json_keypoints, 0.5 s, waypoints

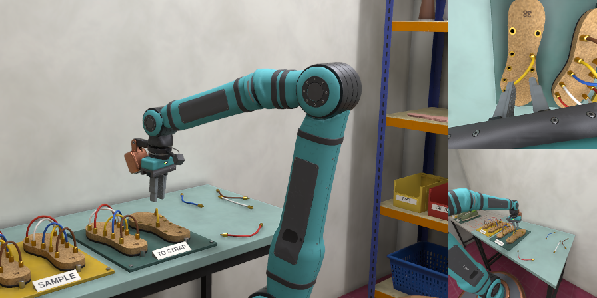R 480 98 117, 7 3 -100, -36 93 0, 24. Camera -980 1003 627, 77 -61 -21, -62 -79 1
{"arm": {"points": [471.6, 94.5, 236.5, 488.0, 77.5, 116.8, 472.3, 118.9, 116.9]}}

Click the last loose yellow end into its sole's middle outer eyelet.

{"arm": {"points": [477.4, 95.5, 219.5, 499.9, 61.8, 104.4, 516.8, 102.8, 104.3]}}
